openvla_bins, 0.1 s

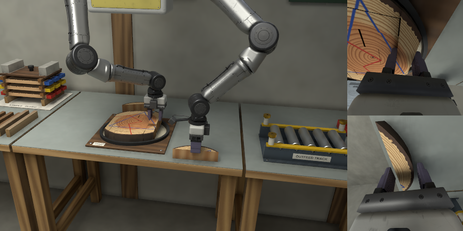R 88 120 1223, -2 91 40, 12 -40 91, 54. L -83 5 1433, -2 91 40, 99 8 -14, 37. Base. Camera 1454, 2 -92 -40

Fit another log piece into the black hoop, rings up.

128 128 128 128 128 128 146 128 129 129 128 128 128 77 128 128 128
